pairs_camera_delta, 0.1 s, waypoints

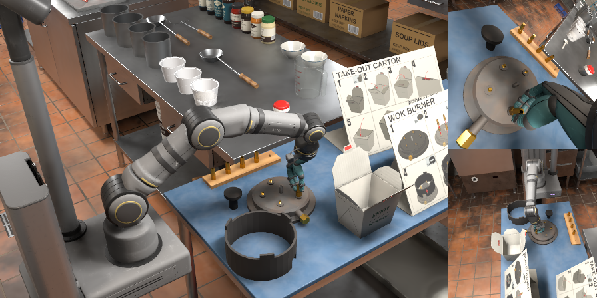R 219 111 1546, 21 95 23, -39 -13 91, 10, tips 12 28 104, 21 50 106, 5 53 105. Base. Camera 1906, -5 -83 -55

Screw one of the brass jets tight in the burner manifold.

position x=+0 y=+0 z=+0 rotation rx=+2.7 ry=+35.1 rz=+23.0 grip=-10 thumb thumb_x=+3 thumb_y=+11 thumb_z=-3 index index_x=-2 index_y=-6 index_z=-2 middle middle_x=+0 middle_y=-5 middle_z=-2 | base forward=+0 left=+0 turn_left=+0.0
